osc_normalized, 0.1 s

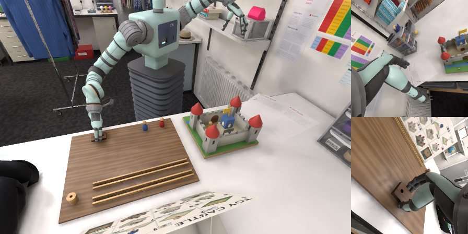R 172 -655 975, -5 -18 -98, 81 -58 6, 36, tips 12 10 104, 18 59 105, 4 59 105. L 467 -5 1354, 0 0 -100, -100 0 0, 81, tips 13 10 103, 18 -89 104, 3 -90 105. Base. Camera 754 -908 1567, -42 63 -65, 82 58 4

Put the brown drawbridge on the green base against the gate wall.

[0.010, 0.007, 0.052, -0.006, -0.001, 0.027, 0.49, 0.000, 0.000, 0.000, 0.000, 0.000, 0.000, 0.000, 0.000, 0.000, 0.000, 0.000, 0.000, 0.000, 0.000, 0.000, -1.00, 0.000, 0.000, 0.000, 0.000, 0.000, 0.000, 0.000, 0.000, 0.000, 0.000, 0.000, 0.000]
